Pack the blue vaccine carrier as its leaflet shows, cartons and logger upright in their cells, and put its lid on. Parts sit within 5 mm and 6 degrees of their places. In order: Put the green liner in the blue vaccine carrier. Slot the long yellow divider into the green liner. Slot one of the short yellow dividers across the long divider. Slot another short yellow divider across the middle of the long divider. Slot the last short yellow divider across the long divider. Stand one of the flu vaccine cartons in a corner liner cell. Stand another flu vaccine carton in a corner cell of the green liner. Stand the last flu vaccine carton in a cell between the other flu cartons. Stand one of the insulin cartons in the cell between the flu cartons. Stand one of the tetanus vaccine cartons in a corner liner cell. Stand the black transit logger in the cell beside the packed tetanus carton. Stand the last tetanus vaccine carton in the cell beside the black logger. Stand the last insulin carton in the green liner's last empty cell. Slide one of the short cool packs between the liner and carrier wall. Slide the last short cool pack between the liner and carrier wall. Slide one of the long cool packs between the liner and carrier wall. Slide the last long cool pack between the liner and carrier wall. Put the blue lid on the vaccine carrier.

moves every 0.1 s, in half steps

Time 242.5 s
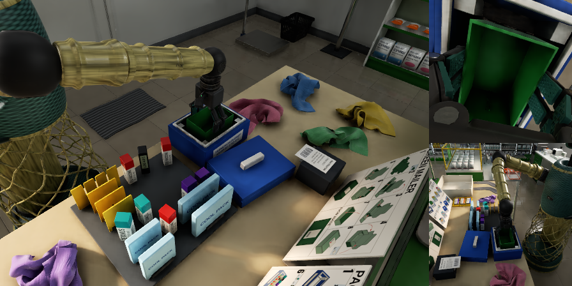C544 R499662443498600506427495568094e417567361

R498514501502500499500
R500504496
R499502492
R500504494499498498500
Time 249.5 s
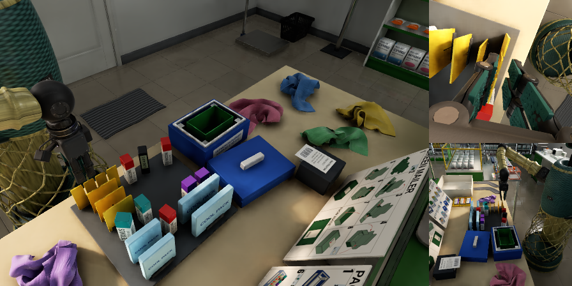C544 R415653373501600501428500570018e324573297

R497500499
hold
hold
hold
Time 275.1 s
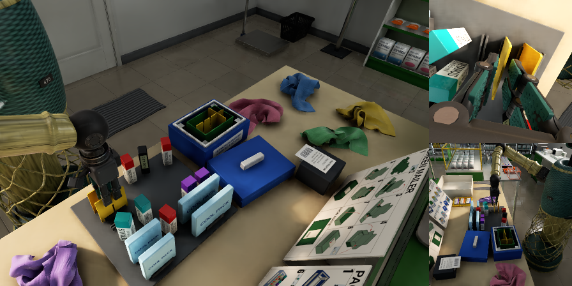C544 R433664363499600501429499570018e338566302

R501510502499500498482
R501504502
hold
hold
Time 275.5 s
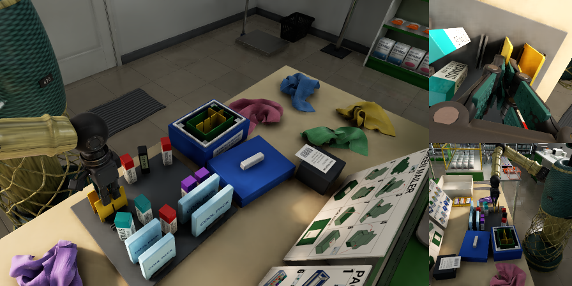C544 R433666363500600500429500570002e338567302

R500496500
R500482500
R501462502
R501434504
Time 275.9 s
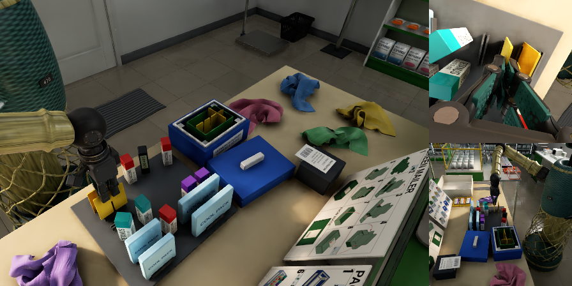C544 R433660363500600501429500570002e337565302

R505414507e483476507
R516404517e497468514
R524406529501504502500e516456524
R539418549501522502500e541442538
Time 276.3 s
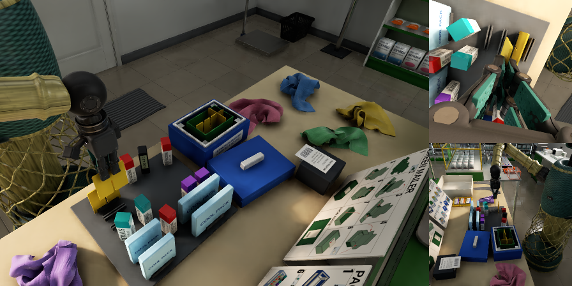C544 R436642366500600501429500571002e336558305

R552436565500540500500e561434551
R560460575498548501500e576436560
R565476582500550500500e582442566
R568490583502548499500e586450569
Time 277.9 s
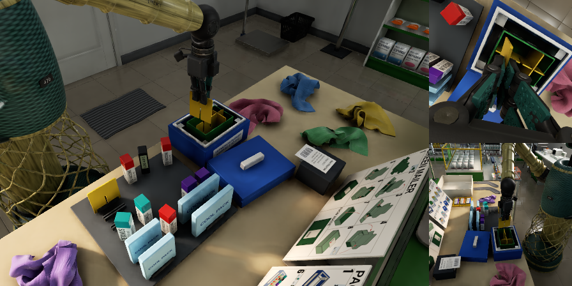C544 R494632437499600499557501582002e400530374

R554506565501540497500
R537512543501524497500
R520516522
R507512506
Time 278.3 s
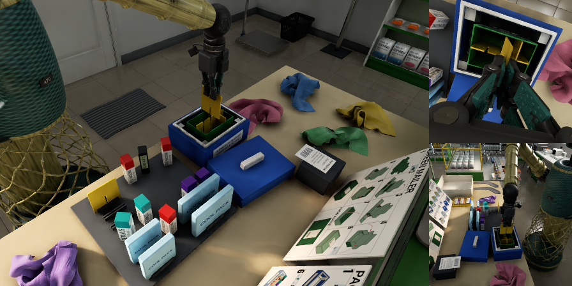C544 R501634446500600500568500573002e407532387

hold
hold
hold
hold
R498508501497500497500
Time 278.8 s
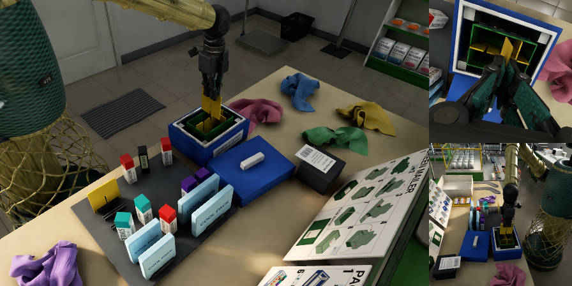C544 R501635446500600500568500573002e407532387

R495514504494500491500e496492510
R494516507492500490500e493488516
R495514504492500490500
R497514503495500493500
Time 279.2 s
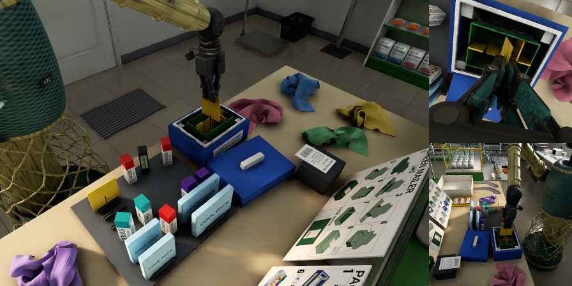C544 R500638447506600495568500573002e406530390

R499512503
R497512503
R495510504
R497510503
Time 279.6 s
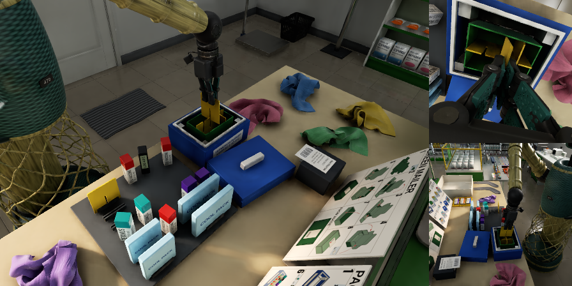C544 R500641447508600494568499573002e406530391

R500514500503500503500
R505524496507500508500
R509532490511500511500
R510534492508500510500
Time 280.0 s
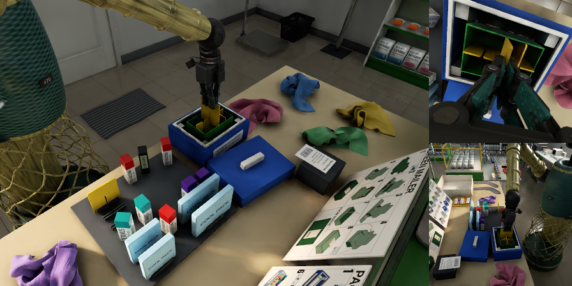C544 R501646446503600498568499573002e409534388

R505532496506500504500e519530482
R500534500e513522490
R500538500e513518499
R500544500e515518505
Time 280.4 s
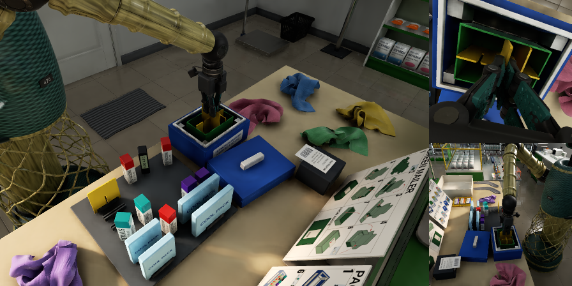C544 R501653446501600501568499573002e413540386

R500544500e516518502
R498534501e512516502
R498522501
hold
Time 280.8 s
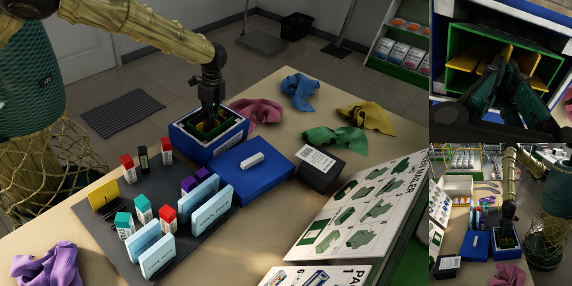C544 R501661446501600501568499573002e415543387

R500502500
hold
hold
R500500500498500501510
R500500500498500501507
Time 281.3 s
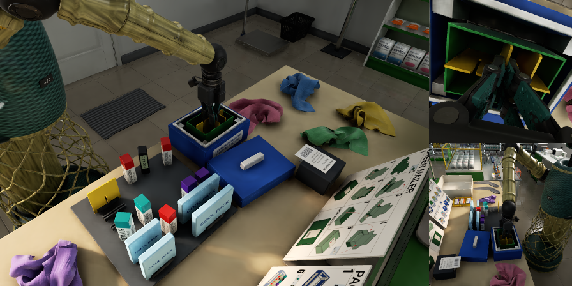C544 R501661446501600500568499573003e415543387

hold
hold
R500496500
R500478500
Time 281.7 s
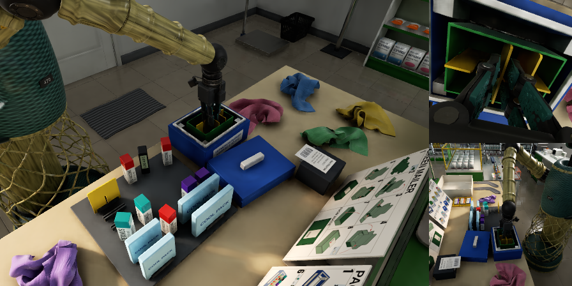C544 R501661446501600500568499573013e415543387

R497456499500498500500
R483442485500490500500
R466442468500480500500e461470451
R448462445500470500500e453478426
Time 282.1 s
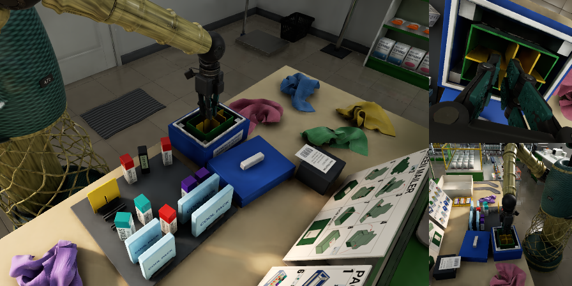C544 R498650442501600500563499578013e409537382

R433488430501462502505e449486415
R427500426501458502500e447492409
R425500426498456501500e445496410
R425500426498456501500
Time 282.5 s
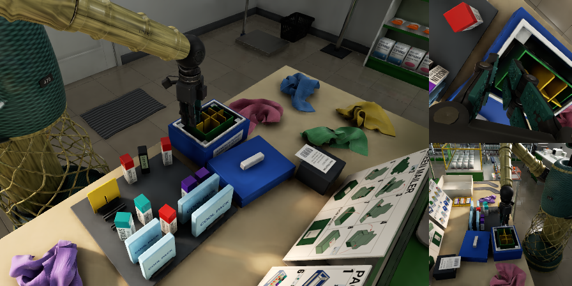C544 R483649427501600501536499593018e398535363

R425502426499456503500
R427502426499456503500e435510414
R427502426499456503500e430514412
R425502425499456503500e427518415
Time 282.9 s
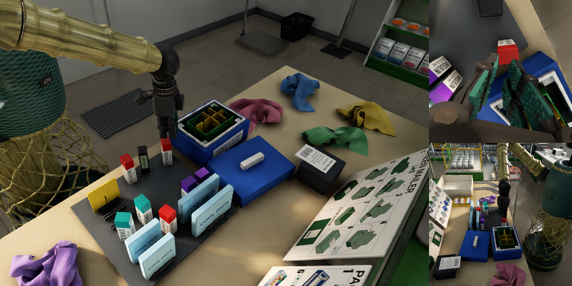C544 R467649411501600501504499600018e383536345

R425500425499458503500e424518418
R427500426498458501500e419522422
R427502426498456501500e416526424
R427502426499456503500e412532425
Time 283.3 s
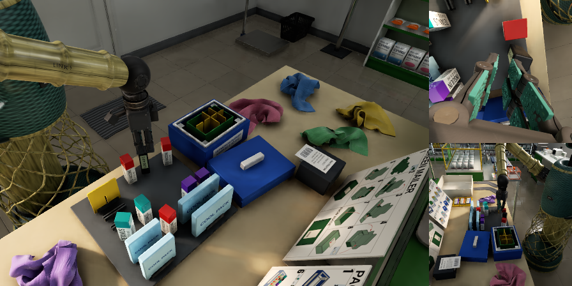C544 R451649395501600500472500596018e365541327

R427500424499456503500e409534429
R427502426499456503500e406540432
R428502428498458501500e404544437
R432504432498460501500e407548445
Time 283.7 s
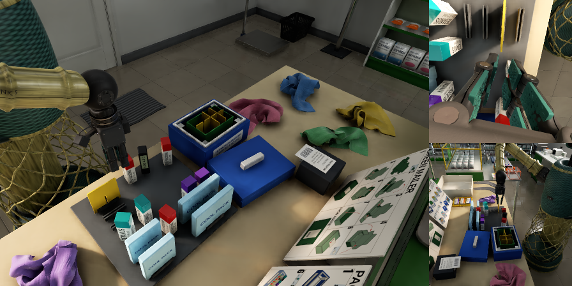C544 R435650379501600501443500582018e344550312

R443506443499462503500e422544456
R463514461499476503500e452532472
R482518481e480518487
R493512494
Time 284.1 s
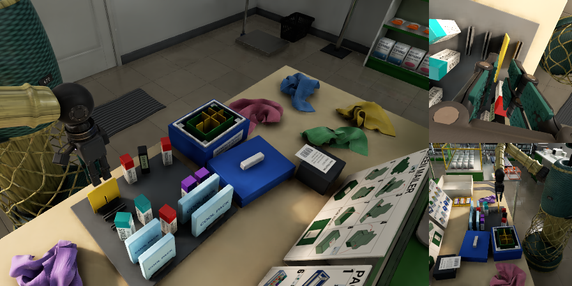C544 R427652370501600501429500570018e332557305

hold
hold
hold
hold
hold
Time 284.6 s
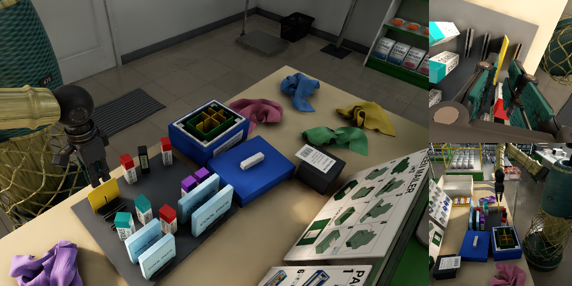C544 R426653370500600501429500571018e332558305

hold
R501514502
R501530502500498500500
R501542502
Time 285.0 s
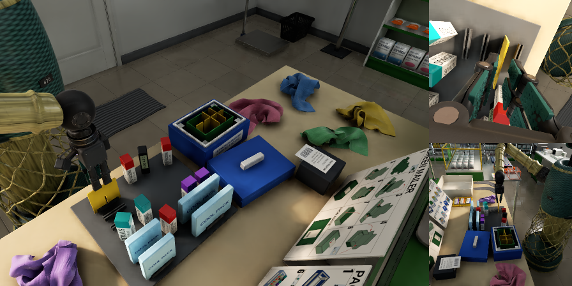C544 R426657370500600501429499570018e334558305

R501544502
R499538503e514514497
R501526502e509514496
R500516500
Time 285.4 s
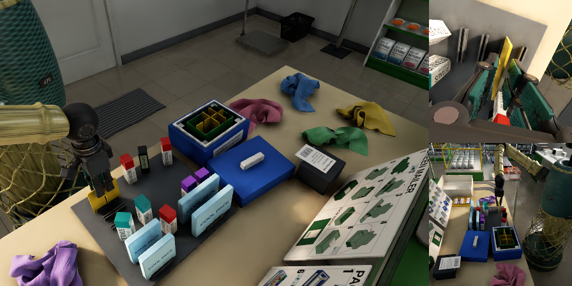C544 R426665370500600501429500570018e337561304

R500510500500500500482
hold
hold
R500500500
R498498501
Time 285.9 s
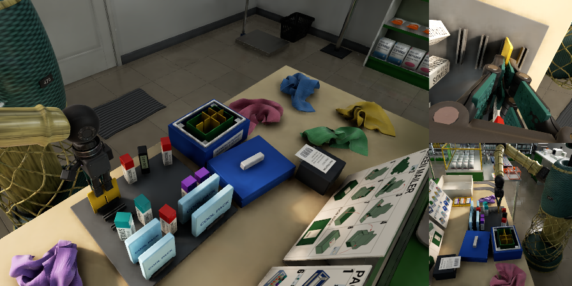C544 R426666370500600501429499570002e337561304

R498482501
R501460502
R503432503e480480504
R507410508e480474508
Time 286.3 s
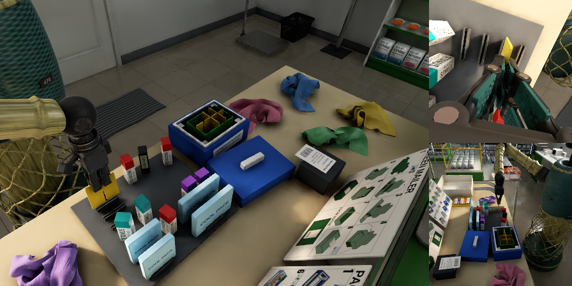C544 R427658370500600501429500570002e334559305

R516402517e494462517
R529406529498504501500e516450528
R546420546500524500500e541438544
R558440559501544502500e561434555
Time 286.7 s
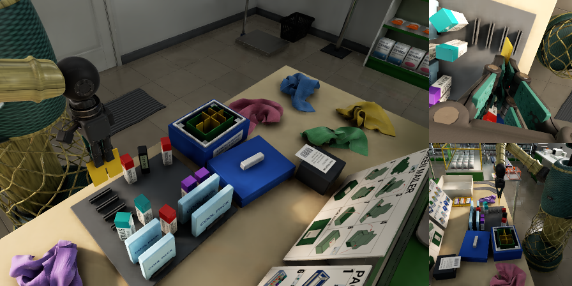C544 R431640374500600500431500572002e337548311

R568462568500554500500e576434567
R575478575500556500500e587440573
R577490579500554500500e591448578
R577496579501552497500e588456579
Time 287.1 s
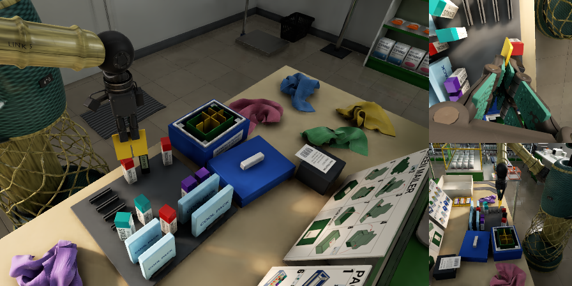C544 R448632391499600500469500595002e356535327

R577500579501550497500e584464581
R577500579501550497500e583468585
R579500578501550497500e580474587
R579500578501550497500e577478590
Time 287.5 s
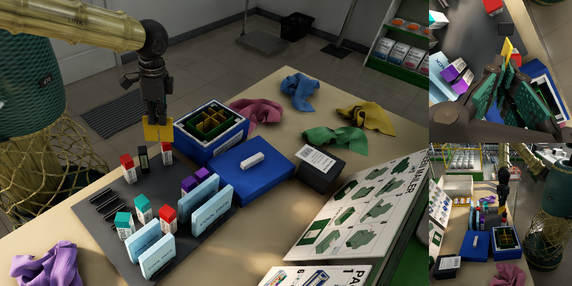C544 R465632408499600500506500600002e374528345

R579500578499550498500e573484591
R576500577499550498500
R576500577501550497500
R578500577501550497500e561498594
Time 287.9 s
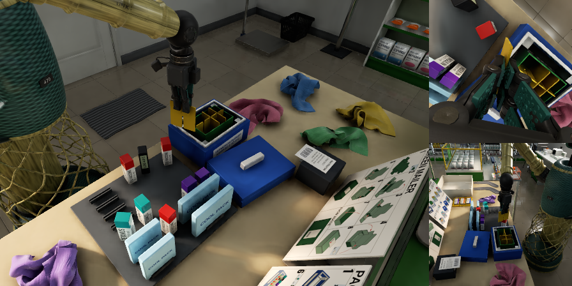C544 R479632423499600500538501592002e390525366

R571502571501550497500e556506587
R560508560499546498500e548508578
R542512539499528498500e533508551
R523516521e521510526
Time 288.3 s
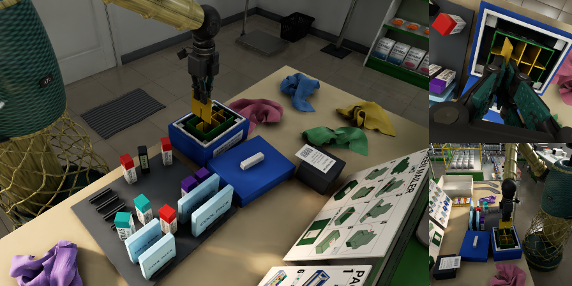C544 R494633439499600499568501573002e400526383

R509512505e509508507
R502504499502500499500e502502499
Re499500498
hold
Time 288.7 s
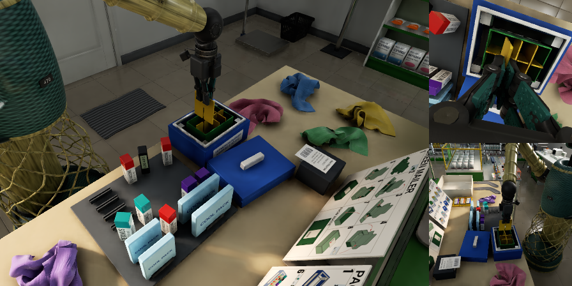C544 R495635439500600500568500573002e401527384

hold
hold
R497508503496500495500
R495516504493500492500
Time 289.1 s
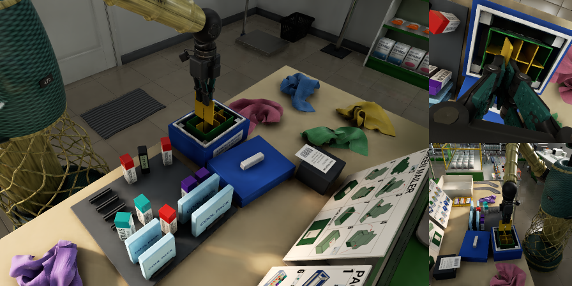C544 R495636440502600498568500573002e401527385

R494518507492498490500
R494516507494498490500
R497512503495500493500
R496512501
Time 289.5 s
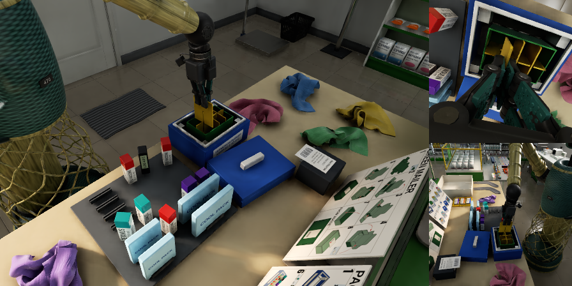C544 R494639441507600494568499573002e400524389

R497510503
R495510504
R497510503501500502500
R500514500503500503500
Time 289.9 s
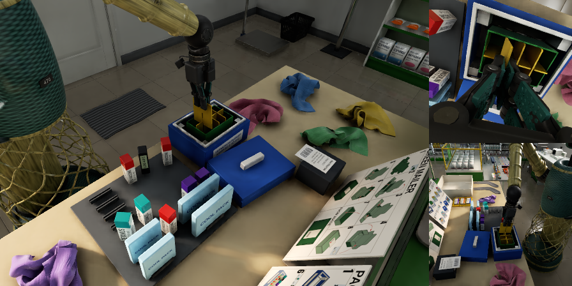C544 R494642441507600494568500573002e401524390

R507524495507500508500e519528473
R509532490511500511500e526542464
R508534493508500510500e526538473
R503532497e518526486
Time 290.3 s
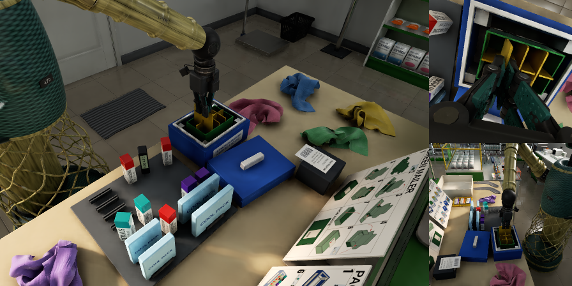C544 R495648439500600500568500573002e406531385

R502532499
R500538500
R500546500
R500546500
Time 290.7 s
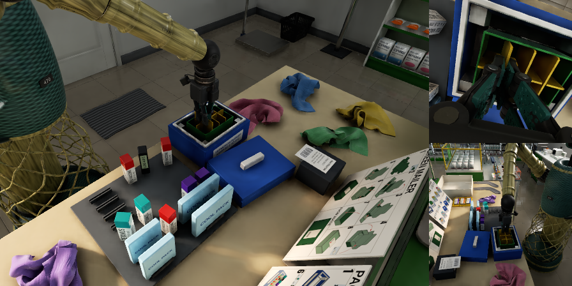C544 R495657439500600500568500573002e409535385

R499534503
R499520503
R500510500
hold
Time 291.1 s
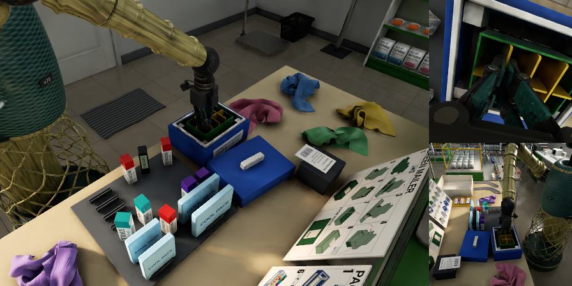C544 R495661440501600500568500573002e411537386

hold
hold
R500500500500500500510
R500500500500500500507
hold
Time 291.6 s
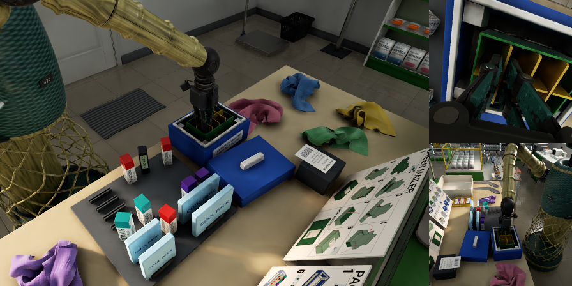C544 R496661439500600500568500573015e411537386

hold
R498488501
R498470501e489490489
R491450495500504500500
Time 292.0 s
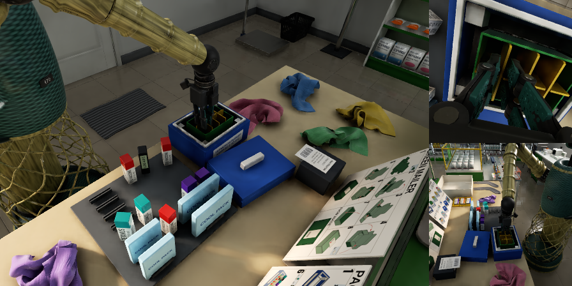C544 R495659440501600500568500573013e410536385

R478440483500510500500
R459450467500520500500
R437478450501530502500e445456470
R424500440501534502527e444460467
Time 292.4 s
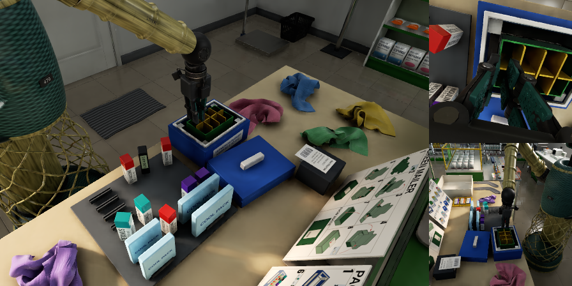C544 R487649433501600500578499563013e400527381

R421506437501536502500e442460469
R425504442501534502500e445462477
R432504449500532500500e450466483
R446504457498526501500e461474488
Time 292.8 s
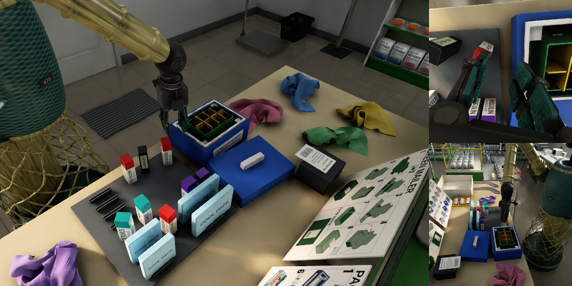C544 R471651420501600501591499541040e388518376

R461502468499518503500e473484491
R478502483499510503500
hold
R498500501
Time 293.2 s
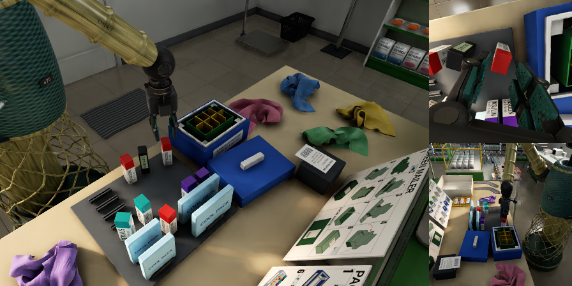C544 R465651416500600500594500533040e384516374

hold
hold
R501518502500502500500
R501536504
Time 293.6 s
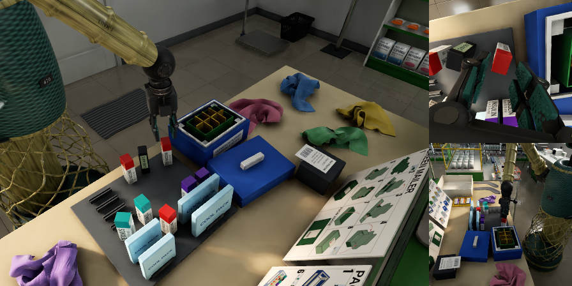C544 R465652416500600500595500533040e384516375

R501542504
R500536500
R498526501e514512497
R498514501500500500480e509508494
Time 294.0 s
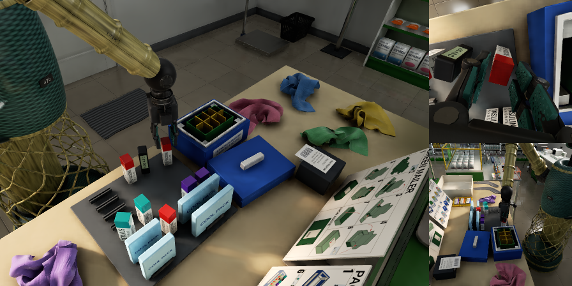C544 R465660416500600500595500532040e389519376

R500506500e503504497
hold
hold
R500496500
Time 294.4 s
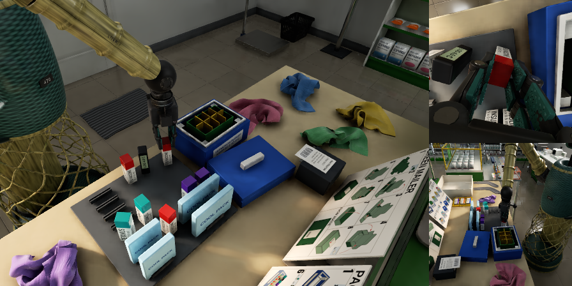C544 R465661416500600500595500532027e390520376

R500482500
R501462502500500500504
R501434502
R503414503e456472487
